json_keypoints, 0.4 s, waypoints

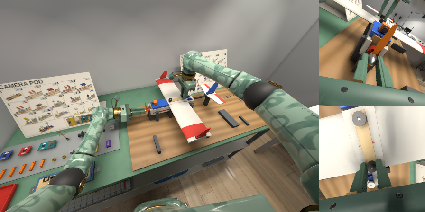R 606 -219 148, 0 1 -100, 99 17 0, 18. L 564 28 100, 17 -96 -21, -94 -22 26, 17. Base. Head -8 46. Camera 150 -11 563, 69 -10 -72, -14 -99 0
{"right": {"points": [606.0, -219.7, 268.5, 587.7, -221.8, 148.4, 625.0, -215.4, 148.6]}, "left": {"points": [543.7, 144.1, 124.6, 546.9, 24.4, 104.8, 581.3, 32.5, 95.1]}, "base": [0.0, 0.0, 0.000], "head": [-0.138, 0.805]}

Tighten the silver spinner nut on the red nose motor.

{"right": {"points": [606.2, -220.0, 265.0, 590.6, -222.0, 145.0, 622.2, -216.5, 145.0]}, "left": {"points": [543.8, 144.3, 123.9, 550.0, 27.3, 93.6, 578.7, 30.1, 104.3]}, "base": [0.0, 0.2, 0.000]}
